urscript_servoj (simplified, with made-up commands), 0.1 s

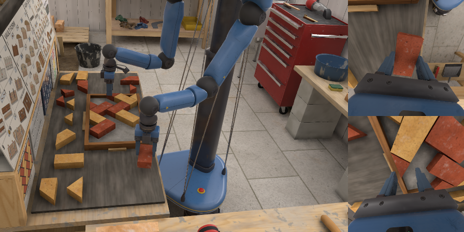R joints 27 -4 114 0 -110 19, 369 -363 86, 0 0 -100, 72 70 0, 49. L joints -9 31 68 0 -98 48, 609 129 93, 0 0 -100, -62 78 0, 56. Torso joints 716. Base. Camera 1415 831 971, -68 -49 -54, -63 77 10
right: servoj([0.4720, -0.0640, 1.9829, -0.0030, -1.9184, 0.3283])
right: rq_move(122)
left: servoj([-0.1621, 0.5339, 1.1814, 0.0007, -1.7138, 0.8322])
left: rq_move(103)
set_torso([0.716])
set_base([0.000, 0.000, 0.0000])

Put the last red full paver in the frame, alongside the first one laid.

right: servoj([0.4975, 0.0622, 1.8406, 0.0053, -1.9065, 0.5412])
left: servoj([-0.2189, 0.5245, 1.2522, 0.0008, -1.7753, 0.8280])
left: rq_move(151)
set_base([0.000, 0.000, 0.0005])
